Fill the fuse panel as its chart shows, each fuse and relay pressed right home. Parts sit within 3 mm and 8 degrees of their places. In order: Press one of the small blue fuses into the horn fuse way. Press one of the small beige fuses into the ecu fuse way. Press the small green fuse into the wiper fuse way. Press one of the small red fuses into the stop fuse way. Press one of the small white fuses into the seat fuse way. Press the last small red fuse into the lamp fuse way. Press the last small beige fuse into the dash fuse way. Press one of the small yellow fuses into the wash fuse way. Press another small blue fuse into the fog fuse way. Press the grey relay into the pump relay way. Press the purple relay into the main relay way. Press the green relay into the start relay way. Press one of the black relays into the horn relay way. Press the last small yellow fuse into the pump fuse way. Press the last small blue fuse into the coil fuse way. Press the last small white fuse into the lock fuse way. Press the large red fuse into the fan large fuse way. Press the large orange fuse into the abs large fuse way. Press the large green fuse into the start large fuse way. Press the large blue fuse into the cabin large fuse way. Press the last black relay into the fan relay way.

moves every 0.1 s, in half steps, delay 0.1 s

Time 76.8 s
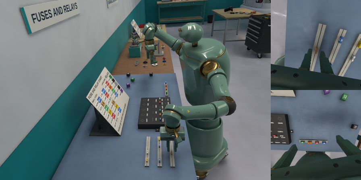C528 R514628594500600500483500599110e524583665 L528682423500600500400500509022e596637447

L499524502
L500512500
hold
hold
L499498502499500502485
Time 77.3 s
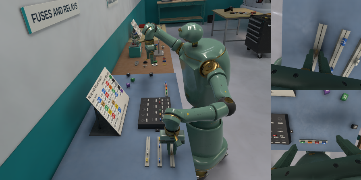C528 R514628594500600500483500599110e524583665 L528687423500600500400500509015e596638447

hold
L502498501500500500500
hold
hold
L500490500
L502476501
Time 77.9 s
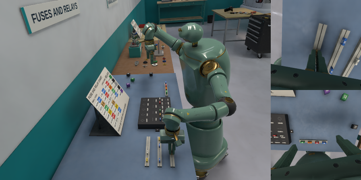C528 R514628594500600500483500599110e524583665 L528686423500600500400500509004e596638447

L502454507
L503436516
L503436544
L505446574
L506468594
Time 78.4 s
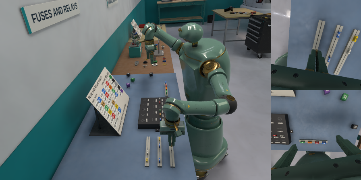C528 R514628594500600500483500599110e524583665 L528674428499600499400499509004e597634446

L507490603
L505498606
L507500609
L507500609
L507500609
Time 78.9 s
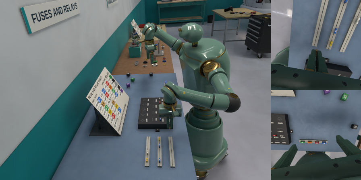C528 R514628594500600500483500599110e524583665 L530670458499600499400500509004e599632446

L505498608
L505500608
L507500609
L507500609503500499500
L507498609
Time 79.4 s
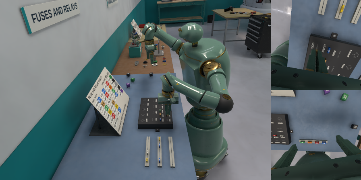C528 R514628594500600500483500599110e524583665 L532669484500600499400500509004e591634447

L505500608
L504504604
L505510591
L505520562
L502530529e482530515
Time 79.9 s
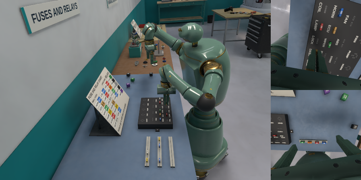C528 R514628594500600500483500599110e524583665 L533670511500600499400500509004e572634454

L501522509e498526506
L501508503502500501500
hold
hold
hold
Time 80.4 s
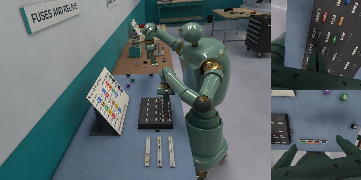C528 R514628594500600500483500599110e524583665 L533675515500600500400500509004e570638455

L502502501501500498500
L503506499
L503510499
L500510500
L500510500
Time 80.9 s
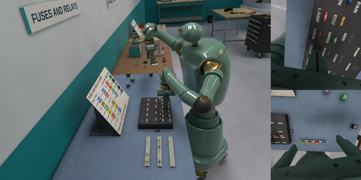C528 R514628594500600500483500599110e524583665 L534676515501600500400501509004e571639455

L502510501
L502510501502500501500
L500514500
L500514500
L502512501
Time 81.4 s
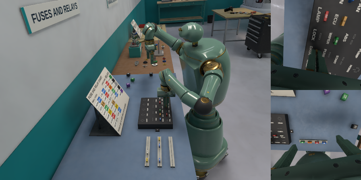C528 R514628594500600500483500599110e524583665 L533679515501600501400500509004e572641455

L502510501
hold
hold
L502502501
L502498501
L502496501
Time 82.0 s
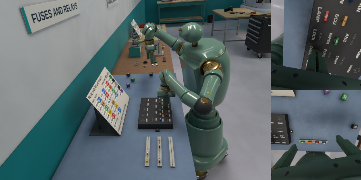C528 R514628594500600500483500599110e524583665 L533679515501600501400500509004e572641455

hold
hold
hold
L502498501500500500515
L502498501500500500511
hold
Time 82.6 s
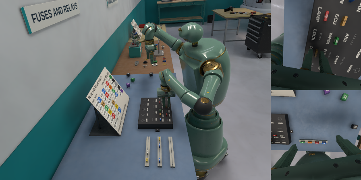C528 R514628594500600500483500599110e524583665 L534678515501600501400500509019e572641455

L500498500
L500488500
L501474498
L495462483
L490460462500500500507
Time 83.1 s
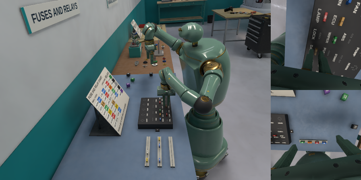C528 R514628594500600500483500599110e524583665 L533675514501600501400500509015e571639455

L486476435
L479494413
L477504402498500499500
L475504399
L475504401497500501500e533510491
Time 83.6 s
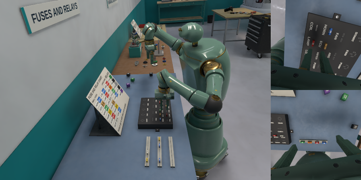C528 R514628594500600500483500599110e524583665 L528671493501600501400501509022e581635450

L475504401
L475504401
L475502401
L475502401
L476506404497500501500
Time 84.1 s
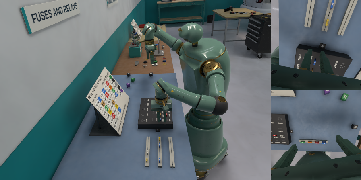C528 R514628594500600500483500599110e524583665 L520672466501600501400501509022e587637448

L478522415
L483538432
L489544460
L495538485
L499522497
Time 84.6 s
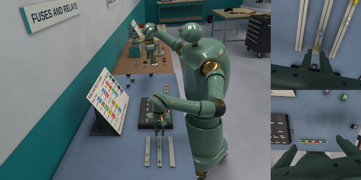C528 R514628594500600500483500599110e524583665 L516680449501600501400501509022e586641449

hold
hold
L500498500499500502500
hold
hold
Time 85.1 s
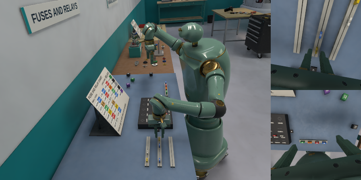C528 R514628594500600500483500599110e524583665 L516682449500600500400500509022e587642450

L499514502
L497526501498500499493
L498522499
L500510500
hold
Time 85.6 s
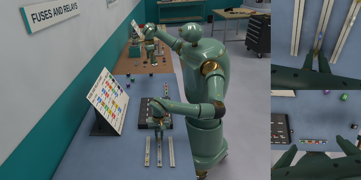C528 R514628594500600500483500599110e524583665 L515686449500600499400500509015e586644450

L502500501
L502500501500500500485
hold
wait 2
L500498500
L500490500
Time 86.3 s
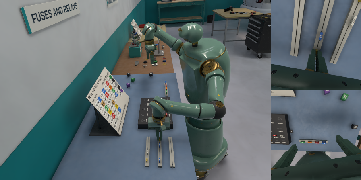C528 R514628594500600500483500599110e524583665 L515686449500600499400500509004e587644450

L501478503
L502454505
L505434515
L512434543
L518446573
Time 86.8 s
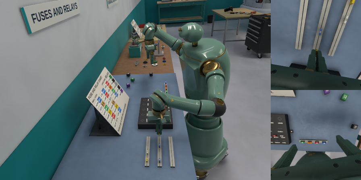C528 R514628594500600500483500599110e524583665 L516675451500600499400500509004e586640449

L522468591
L525488601503500499500
L525498605
L525498605
L527498606
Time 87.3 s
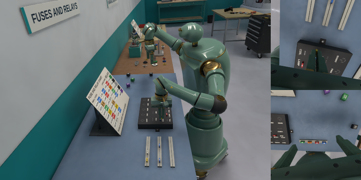C528 R514628594500600500483500599110e524583665 L523670479500600499400500509004e585635449

L527500606e466504511
L524500607
L524500607
L527498606
L527498606
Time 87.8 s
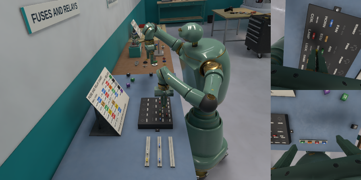C528 R514628594500600500483500599110e524583665 L529669505500600499400500509004e576635452

L525502601
L522510591
L514522561e460520528
L507530528
L503522510
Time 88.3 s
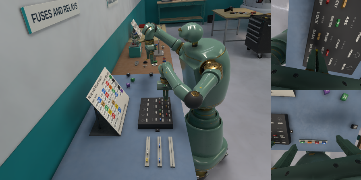C528 R514628594500600500483500599110e524583665 L534673526500600499400500509004e561634461

L503508503502500501500
hold
hold
hold
L500504500501500498500
L501508498
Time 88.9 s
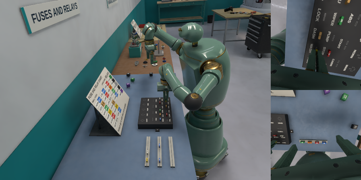C528 R514628594500600500483500599110e524583665 L535675526500600500400500509004e561637461

L503508499503500499500
L502508501
L500510500
L502510501
L502512501
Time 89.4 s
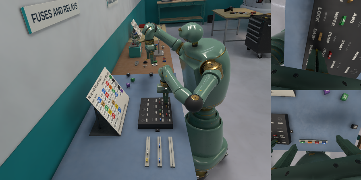C528 R514628594500600500483500599110e524583665 L535677526501600501400501509004e562640461

L502514501
L502514501
L502512501
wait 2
L502504501
L502498501
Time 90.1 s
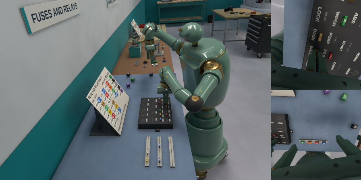C528 R514628594500600500483500599110e524583665 L535678526501600501400500509004e562641461

L502496501
hold
hold
hold
L502498501500500500515
L502498501500500500511
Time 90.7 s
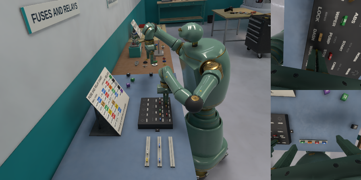C528 R514628594500600500483500599110e524583665 L535678526501600501400501509007e562640461

hold
L500498500
L500488500
L501474498
L497462484
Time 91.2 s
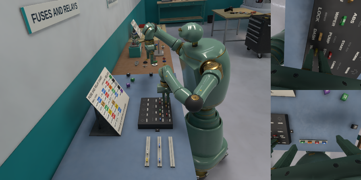C528 R514628594500600500483500599110e524583665 L535675526501600501400501509015e562638461

L492460463500500500507
L486476433
L482494410e562508465
L480502399498500499500e565514469
L478504398497500501500
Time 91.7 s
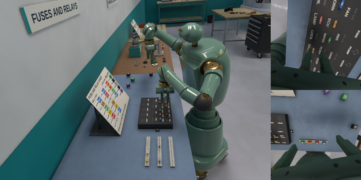C528 R514628594500600500483500599110e524583665 L531670510501600502400501509022e571635455

L480502399
L480502399
L478504398
L480504399497500501500
L480502399
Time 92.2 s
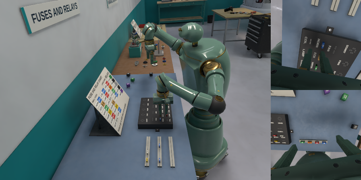C528 R514628594500600500483500599110e524583665 L525671482501600501400501509022e585636449

L478502398
L477504400
L477504400
L478502398e485514505
L479504401
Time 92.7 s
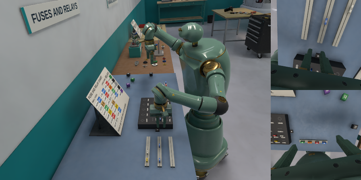C528 R514628594500600500483500599110e524583665 L518672455501600501400501509022e588637448

L481520412
L484536428
L492542459
L497540486
L499524497
